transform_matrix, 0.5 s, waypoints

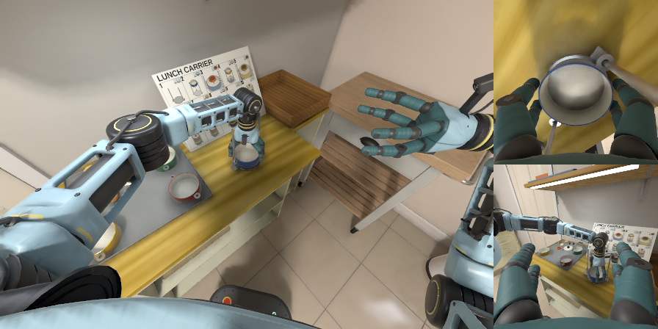R 440 -156 354, 12 99 -7, 99 -13 -3, 112, tips 19 -66 131, 19 66 131, -19 66 131, -19 -66 131. L 594 108 38, 0 1 -100, 0 -100 -1, 103, tips 19 60 131, 19 -60 131, -19 -60 131, -19 60 132. Base. Camera 129 14 565, 61 12 -78, 20 -98 0
right matrix: 0.039 0.992 0.124 0.440 0.065 -0.126 0.990 -0.156 0.997 -0.031 -0.069 0.354; gripper: 0.112; thumb: 0.019 -0.066 0.131; index: 0.019 0.066 0.131; middle: -0.019 0.066 0.131; ring: -0.019 -0.066 0.131
left matrix: 1.000 -0.001 -0.002 0.594 -0.001 -1.000 0.007 0.108 -0.002 -0.007 -1.000 0.038; gripper: 0.103; thumb: 0.019 0.060 0.131; index: 0.019 -0.060 0.131; middle: -0.019 -0.060 0.131; ring: -0.019 0.060 0.132
base: 0.000 0.000 0.000

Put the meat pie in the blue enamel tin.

right matrix: 0.038 0.992 0.124 0.440 0.065 -0.126 0.990 -0.156 0.997 -0.030 -0.070 0.354
left matrix: 1.000 -0.001 -0.002 0.593 -0.001 -1.000 0.006 0.109 -0.002 -0.006 -1.000 0.131; gripper: 0.076; thumb: 0.019 0.045 0.131; index: 0.019 -0.046 0.131; middle: -0.019 -0.045 0.131; ring: -0.019 0.047 0.132
